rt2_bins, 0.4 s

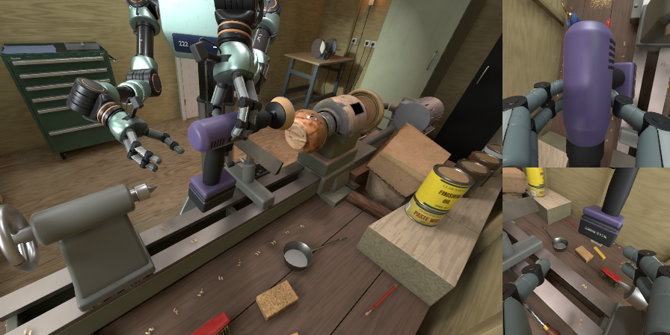R 658 57 1096, 24 87 -43, 96 -14 26, 90, tips 0 -54 145, 12 53 147, -12 53 147. L 725 224 1219, 50 7 -86, -58 -72 -39, 44, tips 0 32 145, 12 -31 146, -12 -28 147. Camera 1094 288 1413, -80 -4 -59, -11 99 8

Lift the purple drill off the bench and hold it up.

0 154 140 154 160 154 99 73 128 128 128 128 128 128 128 128 128 131 103 126 135 127 152 196 128 128 128 128 128 128 128 128 128
